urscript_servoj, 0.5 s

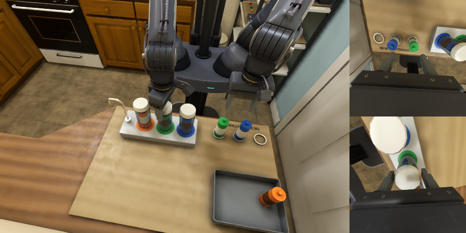R joints -53 36 -46 103 6 54 112, 435 -113 158, 0 0 -100, 97 -24 0, 67. L joints -28 20 -11 102 -17 65 27, 420 137 216, 0 0 -100, 2 -100 0, 64. Torso joints 523. Base. Camera 814 -12 660, -58 -9 -81, -17 98 1
servoj([-0.9165, 0.6321, -0.8000, 1.8014, 0.1130, 0.9461, 1.9483]) # right
rq_move(101) # right
servoj([-0.4805, 0.3500, -0.1834, 1.7834, -0.2985, 1.1372, 0.4672]) # left
rq_move(107) # left
set_torso([0.523])
set_base([0.000, 0.000, 0.0000])

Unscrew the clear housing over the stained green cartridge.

servoj([-1.0554, 0.7533, -1.0413, 1.8007, 0.3440, 0.9863, 2.7136]) # right
